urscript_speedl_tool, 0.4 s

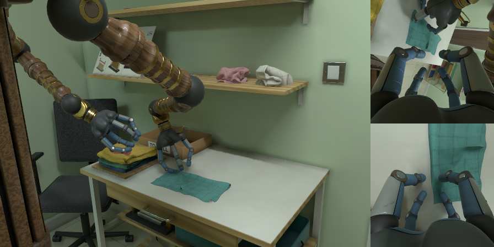R -45 583 1325, 33 91 -26, -94 30 -17, 60, tips 0 -36 179, 36 0 178, -1 44 179, -37 0 179. L -233 420 1226, 82 57 -4, 44 -58 69, 54, tips 0 37 179, 37 0 179, 0 -37 179, -37 0 179. Base. Camera 617, -1 28 96, 100 4 0

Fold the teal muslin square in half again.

speedl(in_tool([0.011, -0.008, -0.007, 0.00, 0.00, 0.00]), a=5) # right
rq_move(171) # right
set_thumb([0.000, -0.010, 0.000]) # right
set_index([0.012, 0.000, 0.001]) # right
set_middle([0.003, -0.005, 0.000]) # right
set_ring([-0.010, 0.000, 0.000]) # right
speedl(in_tool([0.000, 0.000, 0.000, 0.00, 0.00, 0.00]), a=5) # left
rq_move(184) # left
set_thumb([0.000, 0.000, 0.000]) # left
set_index([0.000, 0.000, 0.000]) # left
set_middle([0.000, 0.000, 0.000]) # left
set_ring([0.000, 0.000, 0.000]) # left
set_base([0.000, 0.000, 0.000])
